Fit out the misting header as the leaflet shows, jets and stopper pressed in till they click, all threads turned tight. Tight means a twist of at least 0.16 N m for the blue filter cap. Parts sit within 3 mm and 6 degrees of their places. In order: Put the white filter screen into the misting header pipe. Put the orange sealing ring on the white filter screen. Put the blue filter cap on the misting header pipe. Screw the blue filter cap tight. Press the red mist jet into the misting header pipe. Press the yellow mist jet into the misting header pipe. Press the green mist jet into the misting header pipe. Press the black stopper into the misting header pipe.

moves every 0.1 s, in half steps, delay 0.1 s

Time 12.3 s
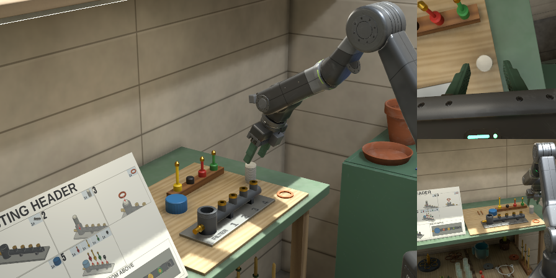C521 R528677680467589530568500574054e589568602

hold
R494510499502500499494
R488522501502500499489
R487528503
R491522505
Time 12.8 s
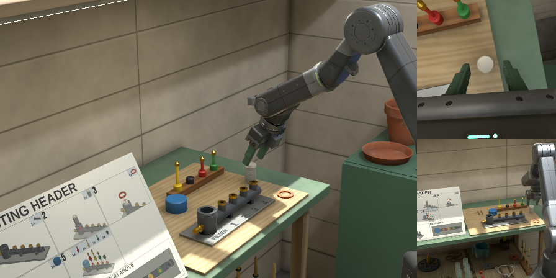C521 R527680680467590530568500574054e587569602

R497512502
hold
hold
R502498499501500502483
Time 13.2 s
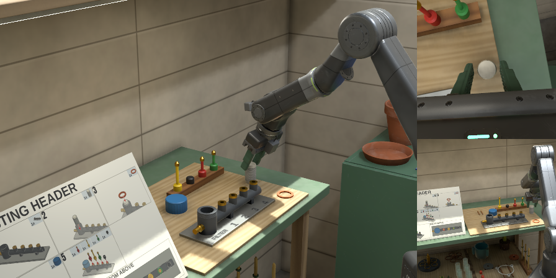C521 R525683681467589531568500574043e585572604

R502498499
hold
hold
R502498499500500500494
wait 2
R502480496500496500500
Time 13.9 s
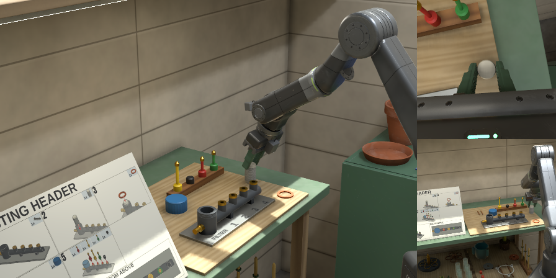C521 R525683681467589531568500574030e585572604

R497462490500494500500
R484454469500490500500
R471460446500488500500
R460466428500484500500
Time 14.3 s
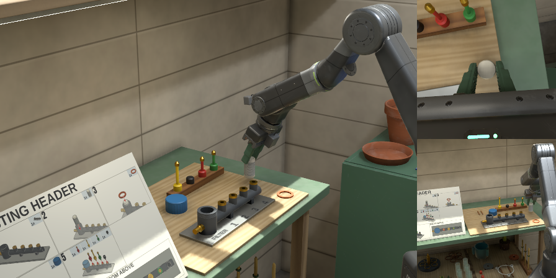C521 R523677678466589529564500577030e587569601

R453474415500482500500
R449478411500482500500
R451478409498482501500
R452476408498482501500
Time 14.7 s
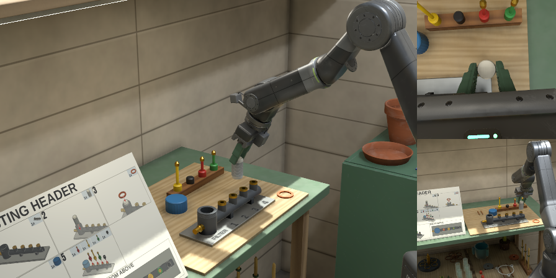C521 R513671661463589525554499584030e587564591

R455476408500482500500
R458476406500482500500
R464478404500482500500
R470478402500482500500
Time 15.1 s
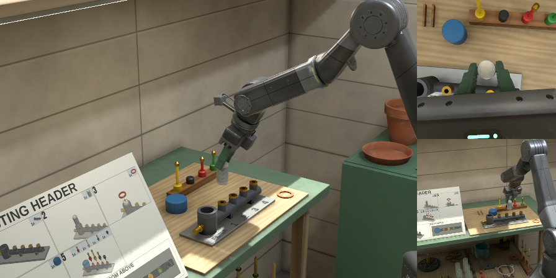C521 R503667641460589520543499590030e586561582

R476476400498482501500
R480476399498482501500
R485478401500484500500
R490490412500486500500
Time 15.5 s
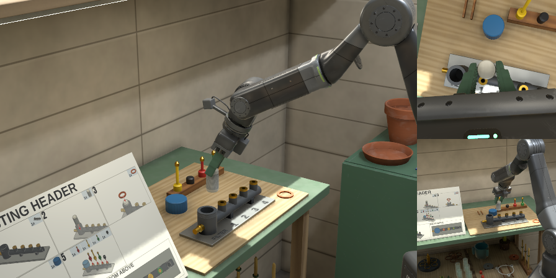C521 R497662620457589514530500595030e588557572

R494504426498488501500
R496516455498492501500
R498522481
R501516494500500500500
